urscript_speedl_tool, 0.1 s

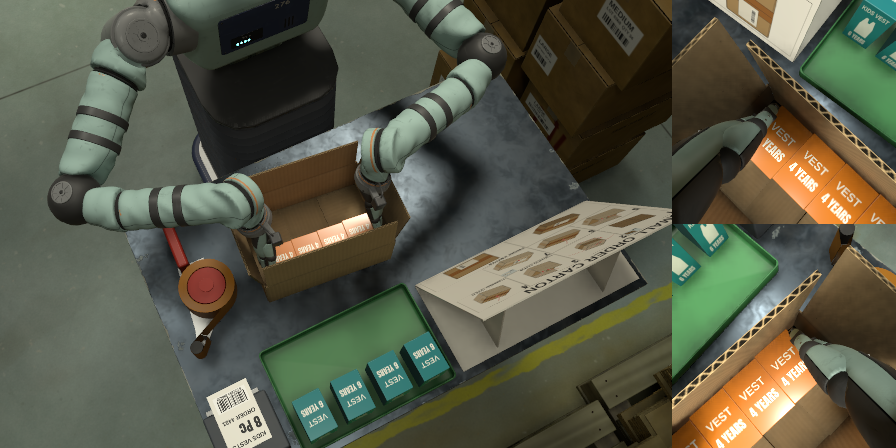R -50 1178 431, 78 59 19, -51 79 -35, 23, tips 47 87 62, 22 118 83, 4 126 88. L 42 1177 468, -71 59 -39, -61 -79 -9, 23, tips 47 -87 62, 23 -119 83, 4 -127 88. Base. Camera 2092, 2 93 37, 100 -2 0

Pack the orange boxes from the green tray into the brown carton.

speedl(in_tool([0.000, 0.024, -0.014, -0.14, 0.02, 0.02]), a=5) # right
rq_move(203) # right
set_thumb([0.000, 0.000, 0.000]) # right
set_index([0.008, -0.005, 0.010]) # right
set_middle([0.000, 0.000, 0.000]) # right
speedl(in_tool([-0.004, -0.018, -0.013, 0.21, -0.05, 0.01]), a=5) # left
rq_move(201) # left
set_thumb([0.000, 0.000, 0.000]) # left
set_index([0.000, 0.000, 0.000]) # left
set_middle([0.000, 0.000, 0.000]) # left
set_base([0.000, 0.000, 0.00])
